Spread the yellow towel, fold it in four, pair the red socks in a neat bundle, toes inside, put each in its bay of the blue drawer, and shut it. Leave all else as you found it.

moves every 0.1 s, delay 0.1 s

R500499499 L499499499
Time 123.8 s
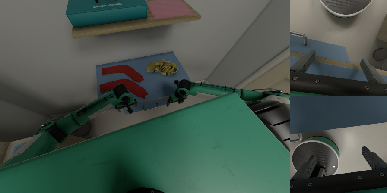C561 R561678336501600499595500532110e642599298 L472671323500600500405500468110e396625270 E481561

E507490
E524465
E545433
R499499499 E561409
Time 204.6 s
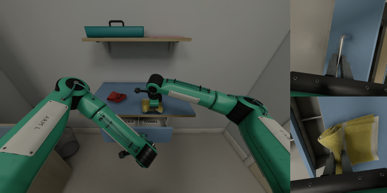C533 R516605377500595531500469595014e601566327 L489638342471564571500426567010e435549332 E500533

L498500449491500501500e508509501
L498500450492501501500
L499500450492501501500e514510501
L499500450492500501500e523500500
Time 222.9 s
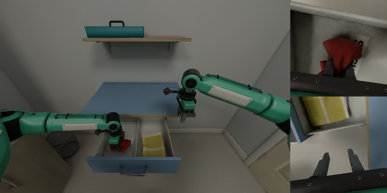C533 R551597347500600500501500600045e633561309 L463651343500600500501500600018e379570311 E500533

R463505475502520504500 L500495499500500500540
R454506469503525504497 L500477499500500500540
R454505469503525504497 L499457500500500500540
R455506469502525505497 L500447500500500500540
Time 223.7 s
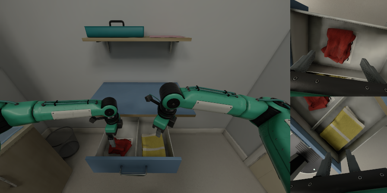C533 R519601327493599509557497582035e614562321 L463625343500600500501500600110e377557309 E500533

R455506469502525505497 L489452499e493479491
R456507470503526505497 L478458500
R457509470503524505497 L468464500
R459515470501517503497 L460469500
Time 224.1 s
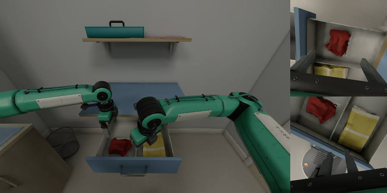C533 R500604315492598516583498556029e593562330 L458605343500600500501500600110e373549305 E500533

R464521470501509502497 L460472500
R471526474502507501497 L474482499
R479528480504508502497
R489527491507515503497
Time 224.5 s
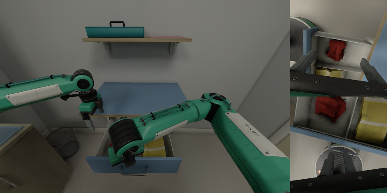C533 R485613303492598521592499540023e572566334 L443594343501600500501500600110e365547294 E500533

R497525499511521503497e478509499
R500524502513525503497e476493500
R501523502512524503497e474484499 L500499499
R501514502508515502497e482485499
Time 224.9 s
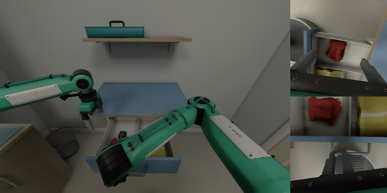C533 R482624301497593536599499513017e560569333 L443594343500600500501500600110e364547294 E500533

R501504500503505501497
R501500499500501501497
R501499499500500500497
hold
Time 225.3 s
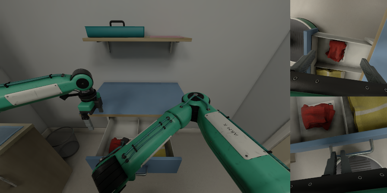C533 R482628302500591542600500499011e555565333 L443594343500600500501500600110e365547294 E500533

R501499499500500500497
hold
R501499501
R501499510
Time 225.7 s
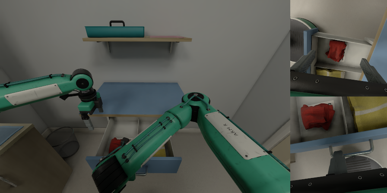C533 R482628302500591543600500499000e555565333 L443594343500600500501500600110e365547294 E500533

R501499520
R501499527
R501499530
R501499541
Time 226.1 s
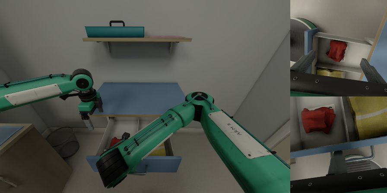C533 R482628308500591542600500500000e560564334 L443594343500600500501500600110e364547295 E500533

R501499548e522492501
R501499552e519492500 Le500498500
R501499551e517494500
R501499551
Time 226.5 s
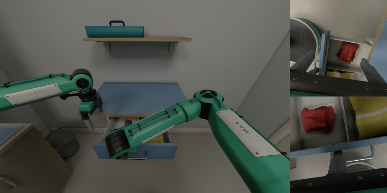C533 R482628326500591541600500500000e568562334 L443594343500600500501500600110e364546295 E500533

R501499551
R501498552
R501498552e505498500
R501498552e502497500
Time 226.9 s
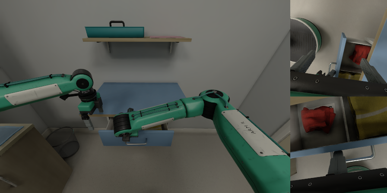C533 R482628346500591541600500500000e573562334 L443594343500600500501500600110e364546294 E500533

R501498550e500499500
R501498542e499500501
R501498532
R501498524
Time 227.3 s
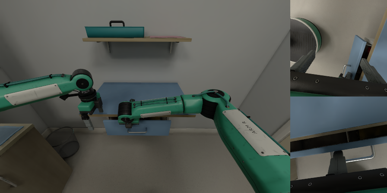C533 R482628365500591541600500500000e573562333 L443594343500600500501500600110e364546294 E500533

R501498520
R501498513
hold
hold
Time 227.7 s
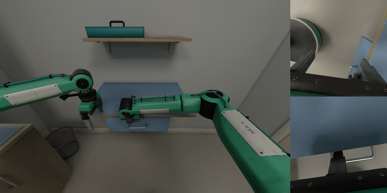C533 R482628372500591541600500500000e572562333 L443594343500600500501500600110e364546294 E500533

R501498502
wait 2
R503488486
R507478471501500500516
R518474467498500500500e520485498
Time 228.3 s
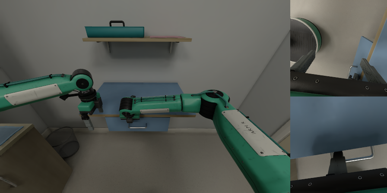C533 R483627371500591542600500499000e573561333 L443594343500600500501500600110e364546294 E500533

R530474474495500500532e530485496
R539474479493500500500e539485493
R541475481492500500516
R541474482492500500500
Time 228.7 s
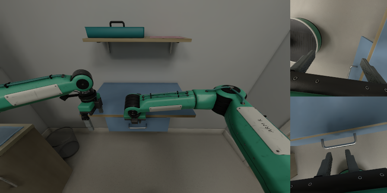C533 R493616360500593537600500500032e585555332 L443594343500600500501500600110e364546294 E500533

R541473482492500500516
R542474482492500500500
R541474482493500499515e539487484
R541475482493500499500
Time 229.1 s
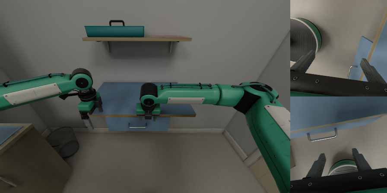C533 R510605353500596526600501500064e602550326 L443593343500600500501500600110e364546294 E500533

R538476482493500500500
R526485488495500500500
hold
R501499499
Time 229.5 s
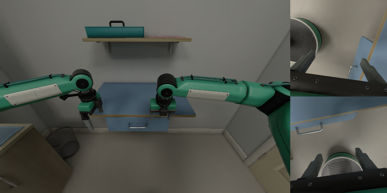C533 R524597347499598518600501500080e615547320 L443594343500600500501500600110e364546294 E500533

hold
hold
hold
hold
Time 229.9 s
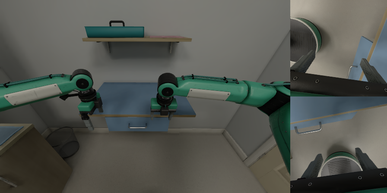C533 R524597346500598518600500500080e616547320 L443594343500600500501500600110e364546294 E500533

hold
hold
hold
hold
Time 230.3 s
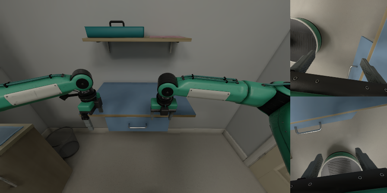C533 R524597346500598518600500500080e616547320 L443594343500600500501500600110e364546294 E500533

hold
hold
hold
hold
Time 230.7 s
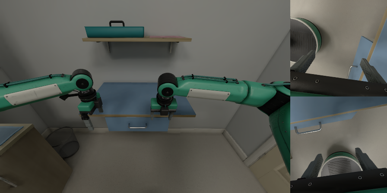C533 R524597346500598518600500500080e616547320 L443594343500600500501500600110e364546294 E500533

done
